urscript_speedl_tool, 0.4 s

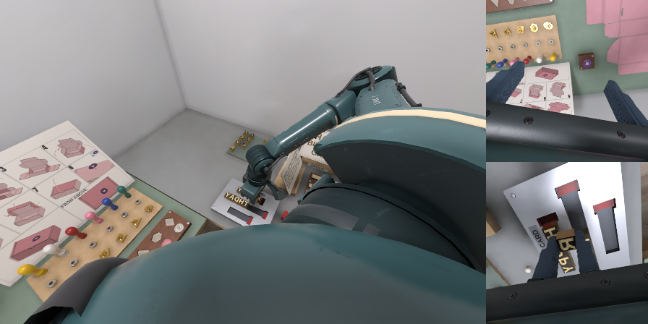R 43 523 285, 0 100 1, -57 1 -82, 23. L -561 193 -31, 0 100 0, -75 0 -66, 110. Base. Head -41 49. Camera 593, 0 75 66, 100 0 0

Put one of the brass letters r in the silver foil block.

speedl(in_tool([0.011, 0.037, 0.024, 0.00, 0.00, -0.22]), a=5) # right
rq_move(255) # right
speedl(in_tool([0.000, 0.000, 0.000, 0.00, 0.00, 0.00]), a=5) # left
rq_move(0) # left
set_base([0.000, 0.000, 0.000])
set_head([0.00, 0.00])
